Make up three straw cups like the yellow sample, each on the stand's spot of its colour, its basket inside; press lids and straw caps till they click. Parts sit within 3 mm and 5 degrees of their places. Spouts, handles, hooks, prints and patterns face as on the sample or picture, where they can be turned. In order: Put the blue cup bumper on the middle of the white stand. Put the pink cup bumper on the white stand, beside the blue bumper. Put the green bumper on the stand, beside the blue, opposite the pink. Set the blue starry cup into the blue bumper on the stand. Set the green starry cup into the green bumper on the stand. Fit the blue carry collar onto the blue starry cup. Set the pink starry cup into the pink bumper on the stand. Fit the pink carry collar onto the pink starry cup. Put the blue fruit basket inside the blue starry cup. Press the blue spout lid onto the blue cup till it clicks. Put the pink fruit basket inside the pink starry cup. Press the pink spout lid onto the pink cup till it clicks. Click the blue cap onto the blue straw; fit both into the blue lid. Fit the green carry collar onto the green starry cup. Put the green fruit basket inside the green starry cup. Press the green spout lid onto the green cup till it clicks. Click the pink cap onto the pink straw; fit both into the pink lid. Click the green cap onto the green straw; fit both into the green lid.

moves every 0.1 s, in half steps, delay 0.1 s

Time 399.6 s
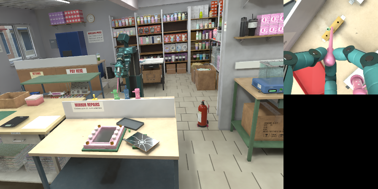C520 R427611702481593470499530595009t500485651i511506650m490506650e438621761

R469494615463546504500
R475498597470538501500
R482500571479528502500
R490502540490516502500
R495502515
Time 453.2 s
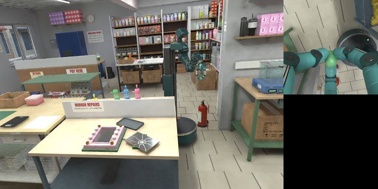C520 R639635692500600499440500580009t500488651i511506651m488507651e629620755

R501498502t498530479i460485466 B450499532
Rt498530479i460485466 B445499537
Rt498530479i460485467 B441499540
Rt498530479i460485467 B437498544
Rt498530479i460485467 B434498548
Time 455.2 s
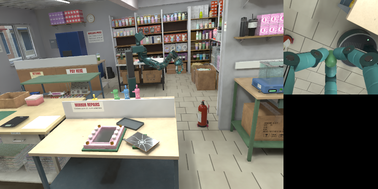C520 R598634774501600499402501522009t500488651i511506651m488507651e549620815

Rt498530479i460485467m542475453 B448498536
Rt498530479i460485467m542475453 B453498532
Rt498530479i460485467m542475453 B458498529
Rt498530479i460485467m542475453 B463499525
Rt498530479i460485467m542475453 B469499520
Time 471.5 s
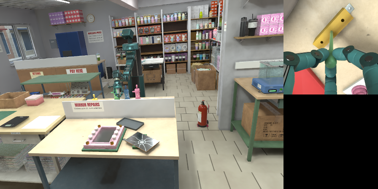C520 R424660684499600498493502600009t500488650i510506650m487507651e439632760

R500460500
R500430500
R500406500500496500500
R501390497500484500500
R500384496500468500500t500532476m541476459
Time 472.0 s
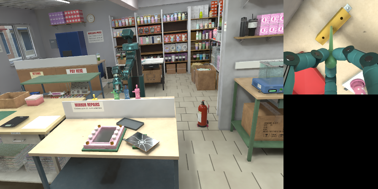C520 R424647684499600498492502600009t500488650i510506650m487508651e438626756

R500382496501452502500
R501380497500440500500
R501386502502436499500
R500396504502440499500
R500420506500454500500
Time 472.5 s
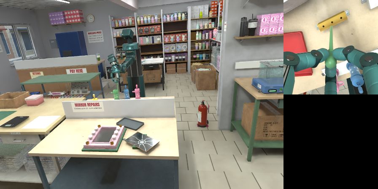C520 R424616683499600498451502587009t500488650i510506650m487507651e432601748

R500446504500468500500
R499474503500484500500
hold
hold
hold
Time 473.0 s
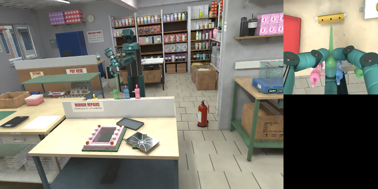C520 R424604684500600498430501572009t500488650i510506650m487507651e429586748

B494500500
B483500500
B469500500
B458500500
B448500500
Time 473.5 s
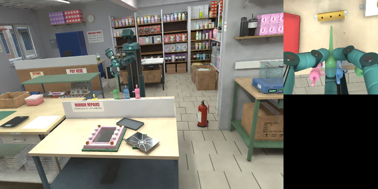C520 R425605689500600498430501572009t500488650i510506650m487507651e430587754

B441500500
B435500500
B433500500
B433500501
B436500501
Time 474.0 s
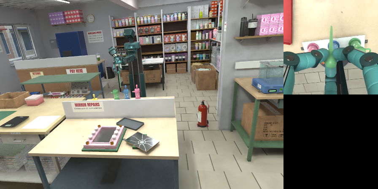C520 R428604721500600498430501572009t500488650i510506650m487507651e433587785

B441500501
B449500501
B458500501
R499504492502500499500 B469500501
B483500500
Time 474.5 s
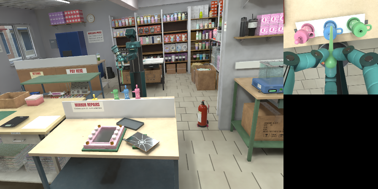C520 R431603751500600497430502572009t500488650i510506650m487507651e436587814

hold
hold
hold
hold
hold
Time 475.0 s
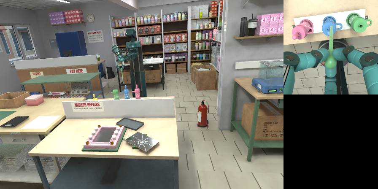C520 R431604754500600498430501572009t500488650i510506650m487507651e436586818

Rt500532477m542476458
hold
hold
hold
hold
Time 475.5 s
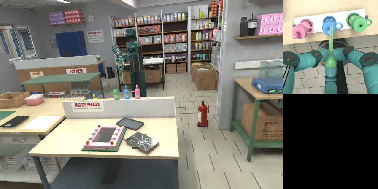C520 R432604755500600498430502572009t500488650i510506650m487507651e436586818

hold
R489508504500504500500
R475518503502510499500
R455536505502518499500
R440548506503522497500
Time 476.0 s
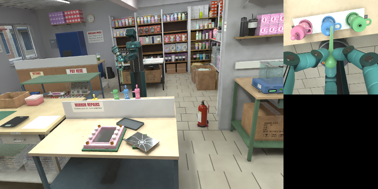C520 R429605755500600498432501574009t500488650i510506650m487507651e435587818

R435556510503524497500
R442554510501522497500
R458546508502518499500
R474534504
R490518502500504500500
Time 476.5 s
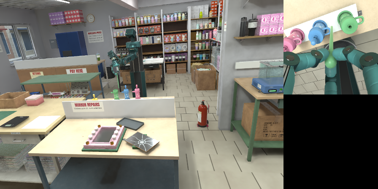C520 R415619757502600500448501585009t500488650i510506650m487507651e428596822

hold
R500500500
hold
hold
R493500505
R487500511
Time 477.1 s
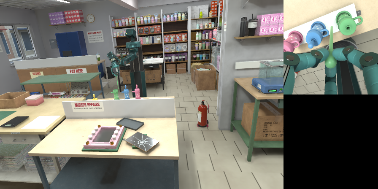C520 R413621757502600500449501586009t500488650i510506650m487507651e427598823

R482500515
R480500516
R480500514
R482502513501500502500
R482502513
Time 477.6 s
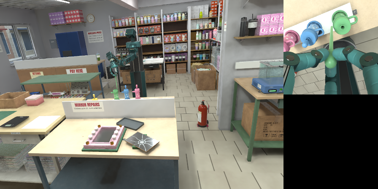C520 R409621760502600500449501586009t500488650i510506650m487507651e425599824

R483502513
R483500513502500499500
R483500513
R485502512
R489504511
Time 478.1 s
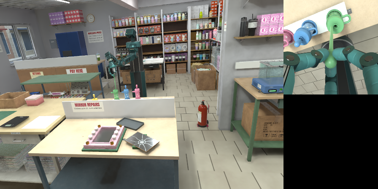C520 R404621764502600501449500586009t500488650i510506650m487507651e422600826

R492506507
R493508505
R496512501
R498516501
R500524500
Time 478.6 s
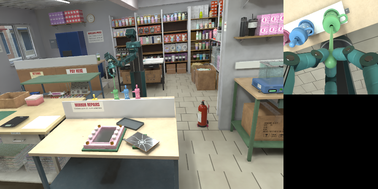C520 R402623766502600501449500586009t500488650i510506650m487507651e421602827

R500532500
R500544500
R500556500
R500568500t500531477i461478460m542476457
R500570500
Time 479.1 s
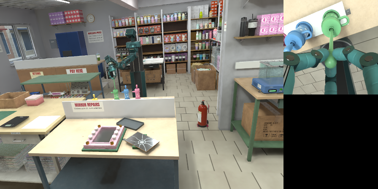C520 R402633766502600501449500586009t500488650i510506650m487507651e422609829

R500572500
R500570500
R500566500
R500558500
R500548500
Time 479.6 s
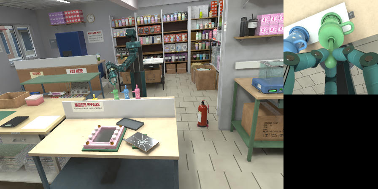C520 R402651765502600501449500586009t500488650i510506650m487507651e424619832

R502534499
R502520499
hold
hold
R500504500500500500500
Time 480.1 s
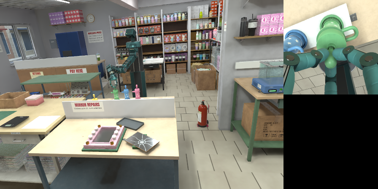C520 R402659765502600501449500586009t500488650i510506650m487507651e424623833

hold
hold
Rt500525484i468482473m535480470
R500502500t500509496i487493493m514492493
Rt500499500i500500501m500500501
Rt500499500i501500500m499500500
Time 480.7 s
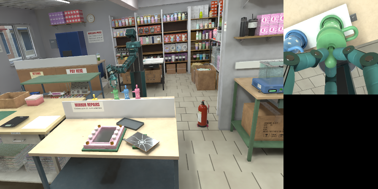C520 R402659765502600501449500586011t500487651i511506651m487508652e424623833

Rt500499499i501500499m499501499
Rt500499499i501501499m499501499
Rt500495500i505503500m496502500
Rt500492501i507504500m495503500
Ri506504501m495503501
Rt500496501m498501501
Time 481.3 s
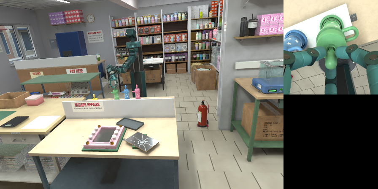C520 R402659765502600501449500586022t500481651i516509651m482510652e424623833

R501498502
R501498502
R501498502
hold
hold
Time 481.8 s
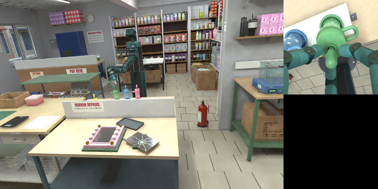C520 R402659766502600501449500586029t500477652i520511652m480512653e424623833

hold
R500482500t500499501m499500500
R501462502t500496501i503502501m497502500
R505438509t500491501i508505501m492505500
R512422519498500501500t500486500i512507500m488507500
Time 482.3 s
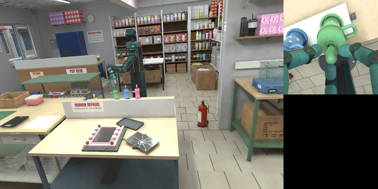C520 R402655766502600501450500586031t500476653i520512652m479512653e424622833

R520416535494502502500i511506500
R527426548493504503500
R526446546m497502500
R517464534498502501500
R509484518
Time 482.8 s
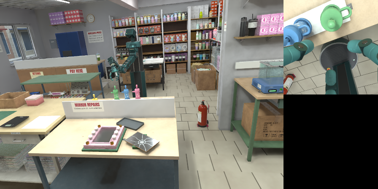C520 R407636774500600496451503587059t500462653i533519653m468519653e424624834

hold
hold
hold
hold
hold
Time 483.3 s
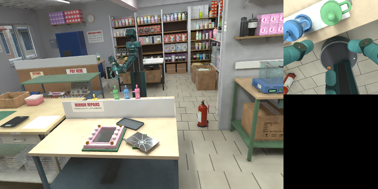C520 R408634777500600496451503587060t500462653i533519653m467519653e424624834

hold
hold
hold
hold
hold
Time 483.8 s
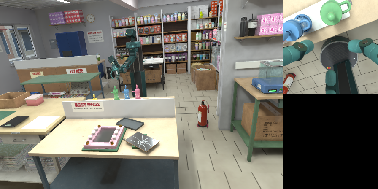C520 R408634777500600496451503587060t500462653i533519653m467519653e424624834

hold
hold
hold
hold
hold
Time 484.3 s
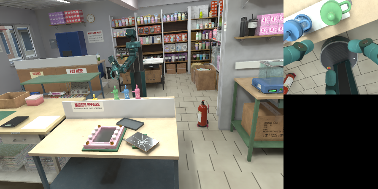C520 R408634777500600496451503587060t500462653i533519653m467519653e424624834

done
